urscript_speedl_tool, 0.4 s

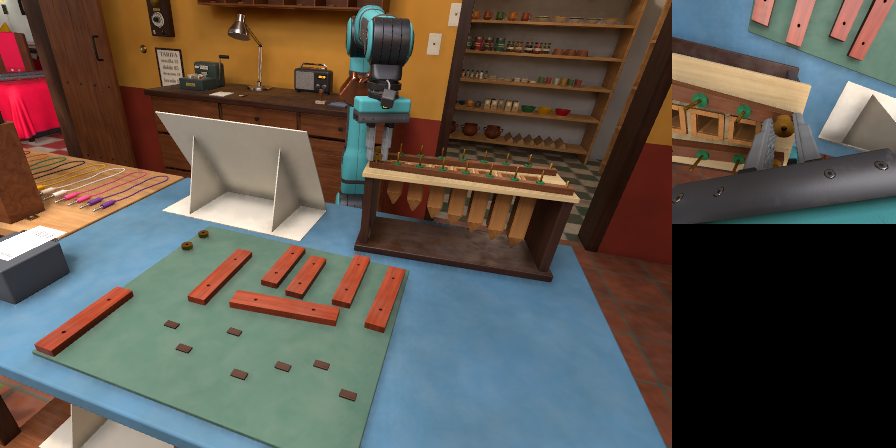R 102 239 791, 0 100 0, -98 0 -22, 22. Base. Camera 1248, 2 47 88, 100 -4 0

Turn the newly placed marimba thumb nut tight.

speedl(in_tool([0.000, -0.001, 0.000, -0.01, 0.00, 0.00]), a=5)
rq_move(168)
set_base([0.000, 0.000, 0.000])
